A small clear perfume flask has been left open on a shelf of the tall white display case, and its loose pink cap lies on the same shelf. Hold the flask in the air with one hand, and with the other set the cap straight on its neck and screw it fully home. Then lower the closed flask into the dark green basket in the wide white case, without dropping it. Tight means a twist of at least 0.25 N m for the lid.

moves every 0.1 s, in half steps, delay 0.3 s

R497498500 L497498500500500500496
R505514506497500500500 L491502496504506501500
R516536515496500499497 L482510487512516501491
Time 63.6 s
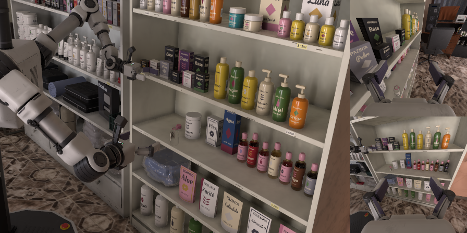C523 R481629501552507585585505448096e395572468 L479629669585507448448502415096e394569737

R531570528491500498500 L474522481523528502500
R542600544488500499500 L470532477538538503496
R544622555486500499500 L471538478549540504500
R536628562486500499497 L478540483555536503497
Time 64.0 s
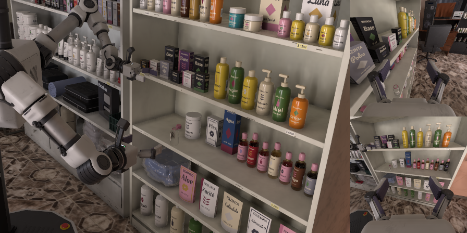C523 R483633503552509585585503448093e398573469 L477630667582510443442506419087e393569738

R525628566488498499500 L482538487559532501500
R517628570490498497500 L484534491562528501500
R509628574491498496500 L489532494562526501500
R501626576492498497496 L491530496562526501496
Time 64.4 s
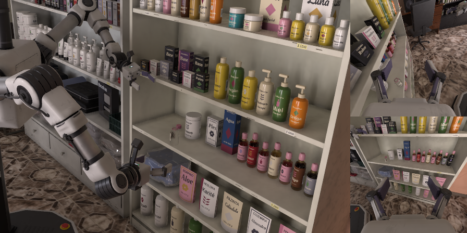C523 R491656513551516585586498449090e415584481 L472638663565533432424527441079e391568738

R491624578494496495500 L492530497562526501500
R483622582495496496500 L494528498563526499500
R477618585495496496500 L496526499563524499500
R471614586496498495500 L497524500563524499495
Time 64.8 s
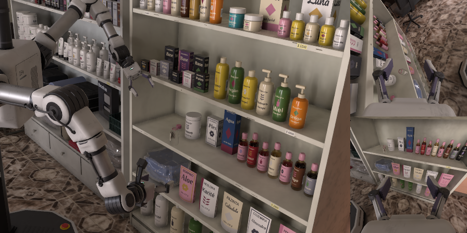C523 R493681528549519585587494452086e428601494 L471645662553561440416545471075e396556726

R464612588496498495500 L497524500563524499500
R456610589498498496496 L499526502561526498500
R449604592500498497500 L499528502563528499500
R443598593501498496500 L500528503563528499495
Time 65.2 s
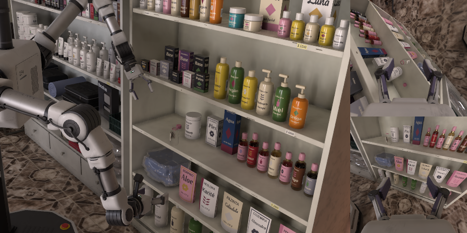C523 R488705545547520586588489455086e433619507 L471650662544582463414550507070e403543706

R437594595501498496500 L502530504564530498500
R432590594501498496500 L502532504562532497497
R428584596502500497500 L506536505561534495500
R423578597502500497497 L509538504561536495500
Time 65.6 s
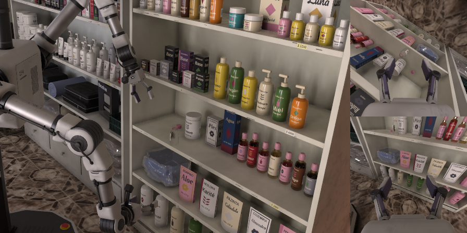C523 R478725563545518587589487457082e433637519 L471655663539592493418539543065e411537680

R417574598502502497500 L514546508559540491500
R414568598502502497496 L520556510556542489500
R410560597504502498500 L532568511548546483500
R407554598504504498500 L543578512538548479497
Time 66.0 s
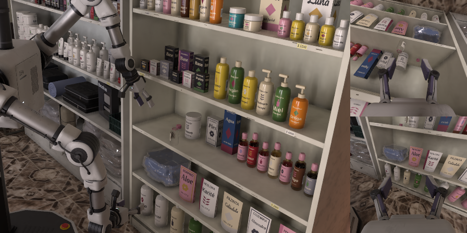C523 R464742581545515588589486457079e429654532 L473663664543588521433515573062e417541655

R408548593504504498500 L550578513523544472500
R414540585503504500500 L549570511508536469500
R426528569503504500500 L540550510500526473500
R445518551503504500500 L524530508498516479500
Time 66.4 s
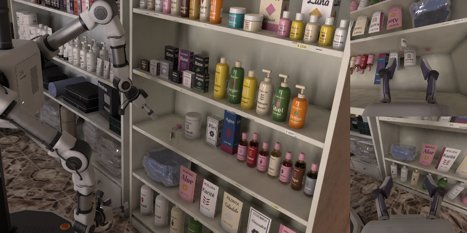C523 R446754600547512587588485455078e420668545 L480677666560574530460495591059e430557646

R466508529 L512512507498508486500
R484502511 L502504504
hold
hold
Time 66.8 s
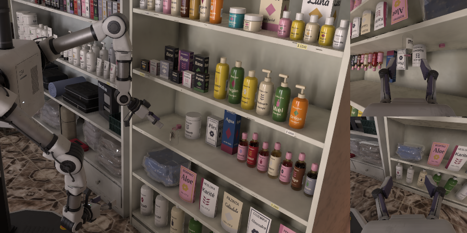C523 R433760613549510586587486452078e411676554 L488686668575563520475499597059e440573656

hold
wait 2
L497496500
hold
hold
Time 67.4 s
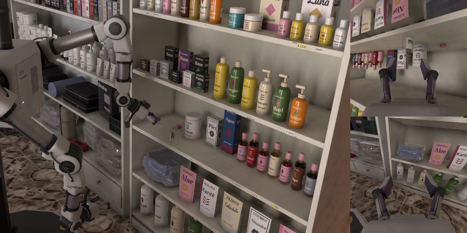C523 R432760614549510586587486452078e410677555 L488686668576561520475500597059e441574658

L498498499
hold
L498498499500500500497
L512504501501500496500
L535512504502500487491
L557518507503500482500
L570522510504500481497
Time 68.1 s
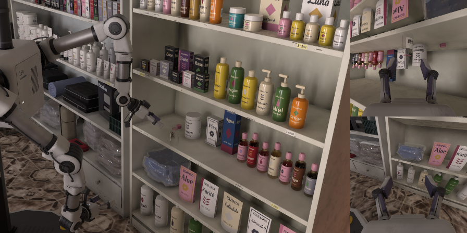C523 R432760614549510586587486452078e410677555 L488686668576561520475500597059e441574658

L569518511504500485500
L559512511
L543506509
L530502507
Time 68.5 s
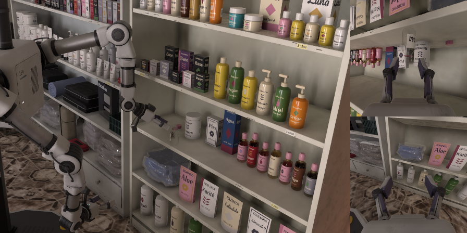C523 R432760614549510586587486452078e410677555 L498690670582553521475500597047e444582659

L518500503
hold
R498498499
L497498500501500498465
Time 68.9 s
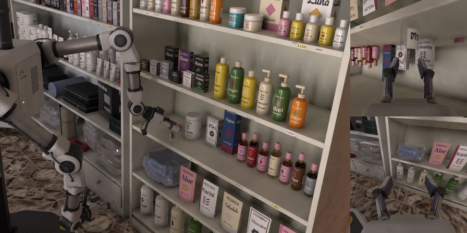C523 R432760614549510586587486452078e410677555 L508692672584551521475500597047e445588662

hold
hold
L498498499500500500500
hold
